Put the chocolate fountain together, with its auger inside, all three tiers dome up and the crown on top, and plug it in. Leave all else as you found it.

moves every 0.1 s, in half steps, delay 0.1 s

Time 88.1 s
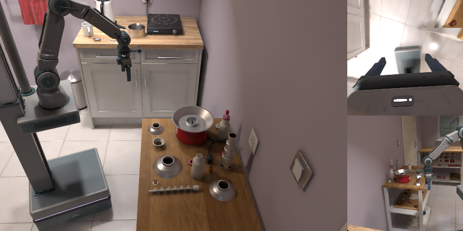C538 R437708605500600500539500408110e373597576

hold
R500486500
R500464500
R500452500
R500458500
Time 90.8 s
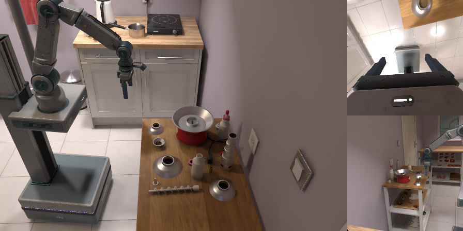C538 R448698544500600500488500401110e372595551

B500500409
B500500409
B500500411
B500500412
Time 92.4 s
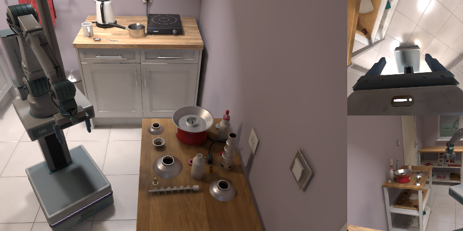C538 R402698460500600500420500440110e355595520

R501500502 B500500491
B503500497
B511500499
B523500497
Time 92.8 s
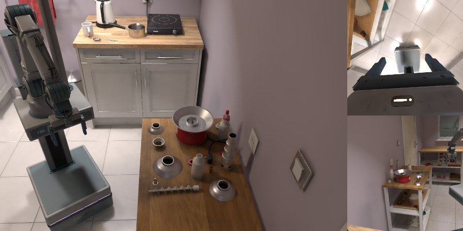C538 R399698458500600500418500443110e354595519

B536500494
B547500492
B556499490
B562499489
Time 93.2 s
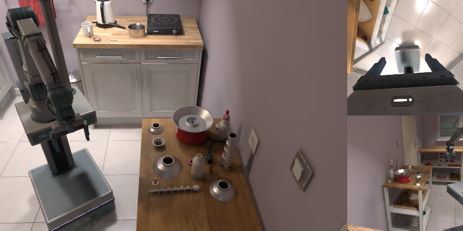C538 R405698446500600500417500444110e361595508

B567499489
B569499491
B570499489
B568499489
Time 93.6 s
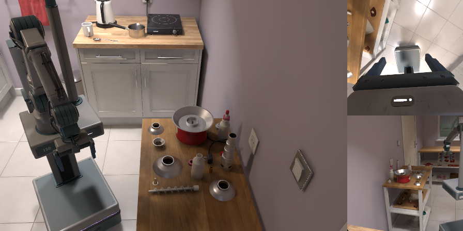C538 R417698422500600500415500447110e375595485

B565499490
B558500492
B550500493
B540500494
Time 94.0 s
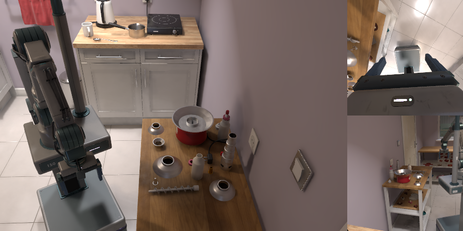C538 R428698397500600500414500449110e387595462

B529500494
B517500496
B507500500
B502500507
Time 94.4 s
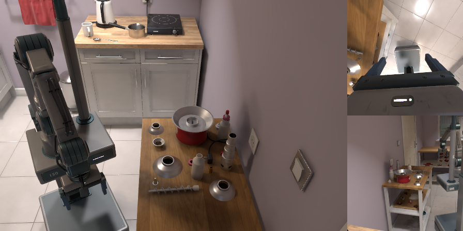C538 R433698385500600500413500450110e393595450

B502500519
B505500532
R503500500 B509500543
B511500552
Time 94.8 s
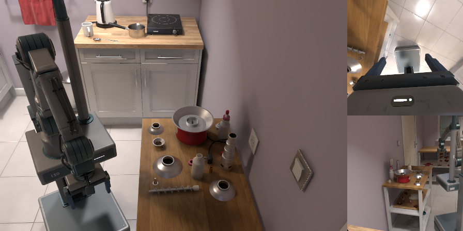C538 R438698387500600500415500447110e395595450

R501500502 B513501561
R501500502 B514501569
R501500502 B515501575
B516501579
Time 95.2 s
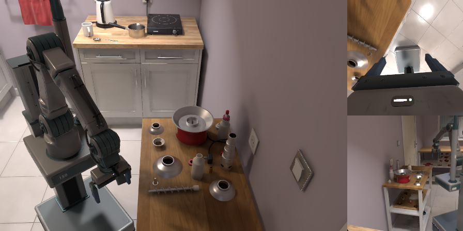C538 R456698395500600500425500434110e404595451

B517501583
R501500502 B517501586
B517502587
B517502586
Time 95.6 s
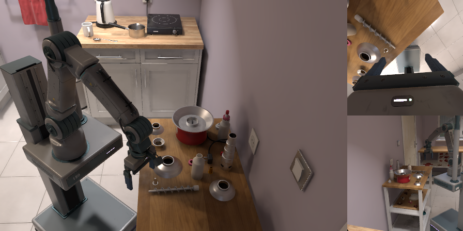C538 R479698412500600500442500418110e416595454

B516502582
B515501576
B514501570
R499500498 B513501564
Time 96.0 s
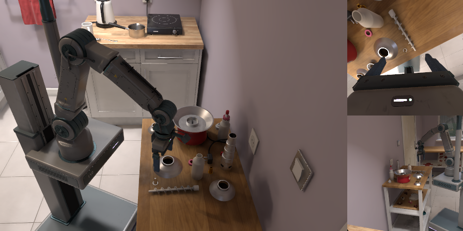C538 R496698431500600500460500408110e426595460

B512501556
B510501546
B507501535
R499500498 B505501525
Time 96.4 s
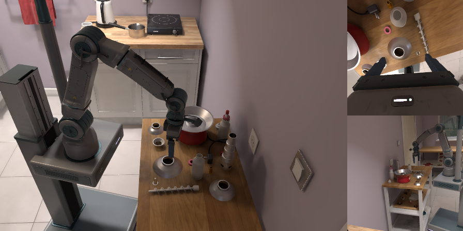C538 R508698451500600500478500402110e433595466

B503500513
R500500497 B503500509
R500500497 B507501519
R500498500 B514501538
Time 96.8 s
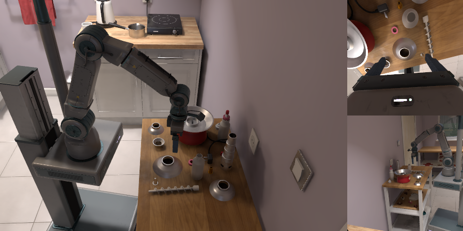C538 R510698457500600500483500401110e435595467

B520501553
B521501553
R500500500 B518501544
B510501525
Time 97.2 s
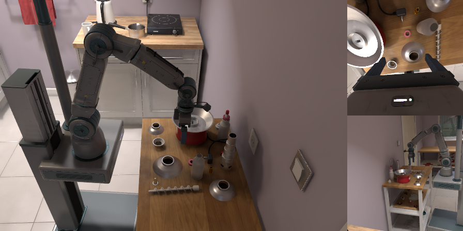C538 R518698472500600500496500400110e442595472

hold
R498500497
hold
hold
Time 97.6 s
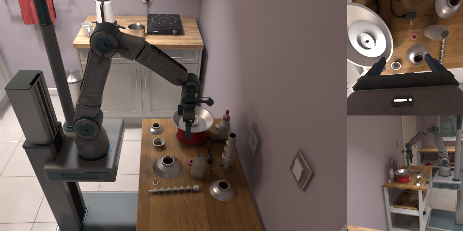C538 R521698477500600500501500400110e445595474

hold
R499500498500502500460 B500500500
R497500493501510502460
R494500487501518504460
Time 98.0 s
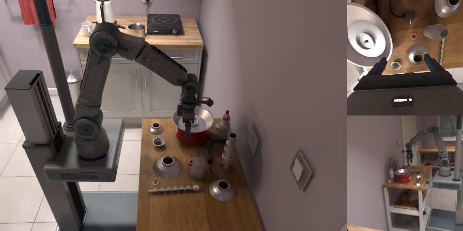C538 R521698476500600500500500400089e444595474

R491500479502528506478
R488500476502536506500
R487500474502540506500
R487498474502540509500
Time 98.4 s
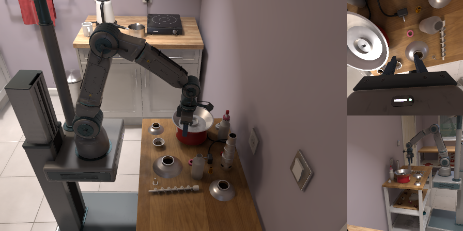C538 R519698473497600501485501401048e445595473

R487500474502540509500
R489500473503538507500
R487500474503538507500
R487500474505540506500
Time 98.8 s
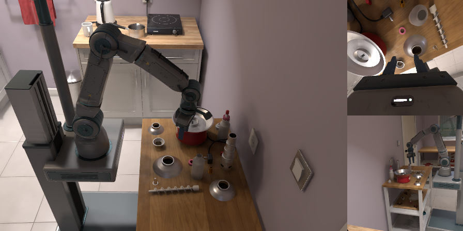C538 R516698467492600505455501411048e445595472

R487500474505540506500
R487500474505540506500
R490498475505538506500
R490500475505538506500
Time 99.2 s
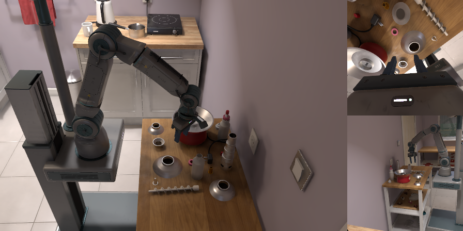C538 R514698463490599510435501424048e445595471

R490500475507540505500
R490502478507540505500
R493504478507540502500
R495506478507538502500
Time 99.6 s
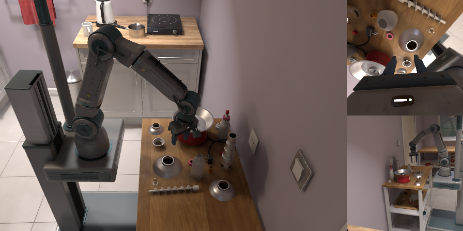C538 R512698457490598518414501449048e445596469

R498508478507538502500
R499512480507540502500
R502516480508540501500
R502516480508538501500
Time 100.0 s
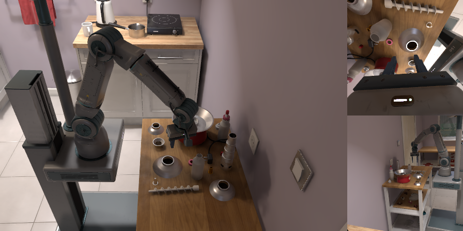C538 R511699453494597524404502471048e446596467

R505518481507538499500
R506518482507540499500
R506520482507540499500
R508520481509540498500
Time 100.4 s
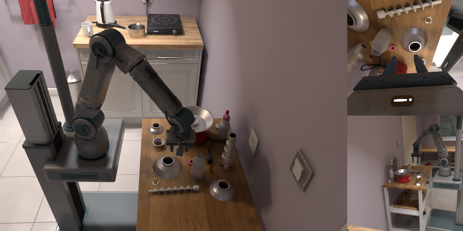C538 R512703449502595530400502498048e448597465

R508522481509540498500
R506520482509540498500
R506520482506538498500
R509520483506538498500
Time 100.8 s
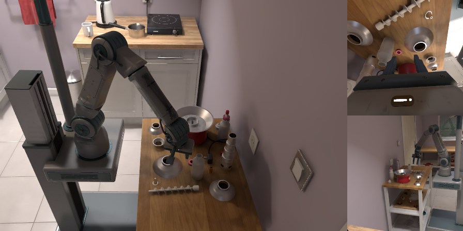C538 R514708445513593535405502530048e450598463

R509522480507540497500
R508522478507540497500
R508520478506540495500
R508518481505540493500
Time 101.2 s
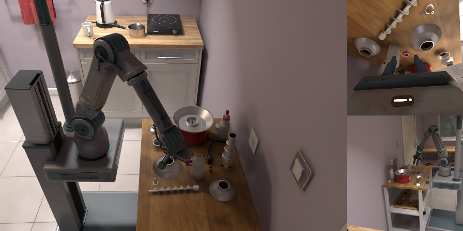C538 R516712441524591534417501555048e451598461

R508520478505538493500
R508520478505538493500
R508520478503540495500
R507520479502540493500
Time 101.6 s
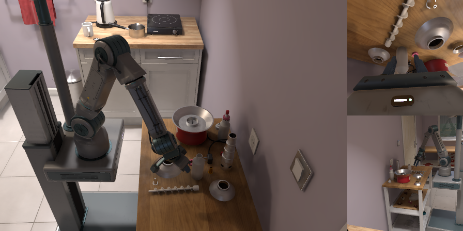C538 R518716437537588529435502576048e452599459

R507520479504538492500
R507522477504538492500
R507520474505540493500
R507520477505540493500
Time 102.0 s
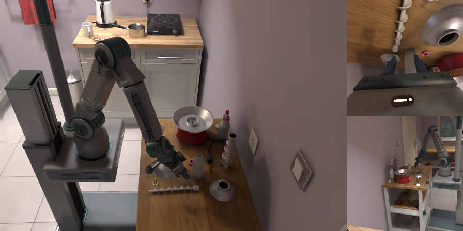C538 R519720432548585520459502591048e453600457

R508524478504538492500
R507530479502534493500
R503536485502524496500
R501536492502512499500
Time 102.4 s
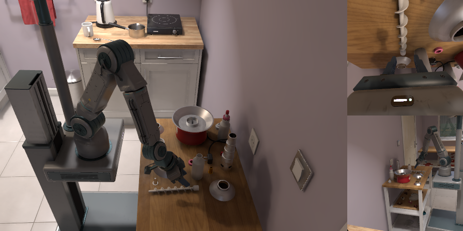C538 R520724428555583510482501598048e456602454

R500528497
R500516500
hold
hold
